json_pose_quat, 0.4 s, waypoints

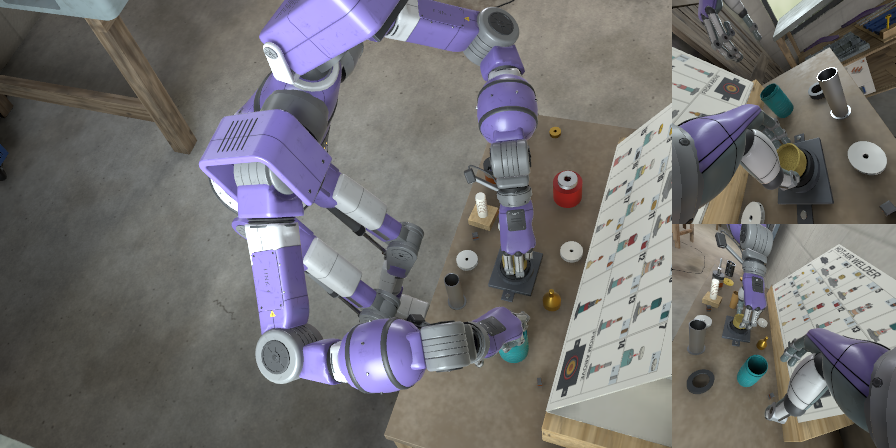R 472 -294 183, 1 0 -100, 50 87 1, 72, tips 15 3 124, 24 90 126, 7 90 126, -10 40 66. L 432 -57 62, 1 -2 -100, -34 94 -2, 41, tips 15 -16 125, 24 -72 126, 6 -73 125, -10 -42 56. Base. Camera 709 -817 1527, -38 42 -82, 91 35 -23
{"right": {"position": [0.472, -0.294, 0.183], "rotation": [0.002, 0.257, 0.966, 0.002], "gripper": 0.072, "thumb": [0.015, 0.003, 0.124], "index": [0.024, 0.090, 0.126], "middle": [0.007, 0.090, 0.126], "ring": [-0.010, 0.040, 0.066]}, "left": {"position": [0.432, -0.057, 0.062], "rotation": [0.005, -0.172, 0.985, -0.008], "gripper": 0.041, "thumb": [0.015, -0.016, 0.125], "index": [0.024, -0.072, 0.126], "middle": [0.006, -0.073, 0.125], "ring": [-0.010, -0.042, 0.056]}, "base": [0.000, 0.000, 0.000]}

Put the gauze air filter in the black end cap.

{"right": {"ring": [-0.010, 0.041, 0.066]}, "left": {"position": [0.432, -0.057, 0.057], "rotation": [0.005, -0.173, 0.985, -0.009], "gripper": 0.027, "thumb": [0.016, -0.031, 0.122], "index": [0.023, -0.065, 0.124], "middle": [0.006, -0.064, 0.123]}}
